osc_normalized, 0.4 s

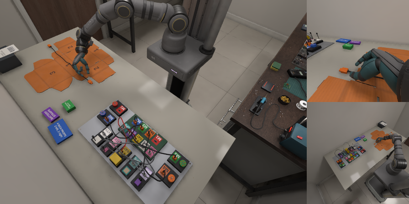R 507 -255 36, 9 71 -70, 100 -7 5, 13, tips 13 22 104, 13 57 105, 6 37 62. Base. Camera 748 437 696, -45 -36 -82, -67 74 5

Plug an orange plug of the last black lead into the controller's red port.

[0.002, -0.001, -0.006, 0.002, 0.017, 0.005, 0.69, 0.000, 0.000, 0.000, 0.000, 0.000, 0.000, 0.000, 0.000, 0.000, 0.000, 0.000, 0.000]
